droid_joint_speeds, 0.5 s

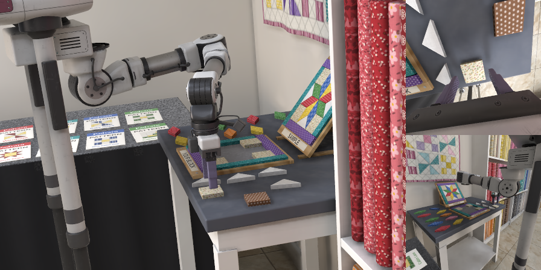R joints -2 97 92 125 85 84 -110, 436 -344 42, 0 0 -100, -21 -98 0, 69. Torso joints 577. Base. Camera -121 -1822 619, 33 90 -28, 92 -37 -9

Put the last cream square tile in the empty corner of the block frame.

[0.01, -0.05, 0.10, 0.00, 0.10, -0.06, -0.01, 0.38, 0.000, 0.000, 0.000, 0.000]
